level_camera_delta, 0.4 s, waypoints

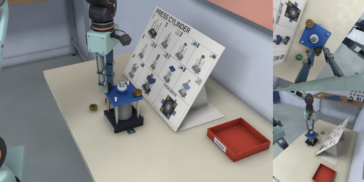R -100 535 893, 0 100 0, -36 0 -93, 33. Base. Camera 1474, -1 54 84, 100 1 0

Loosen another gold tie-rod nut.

R500501500500603500500 B500500500
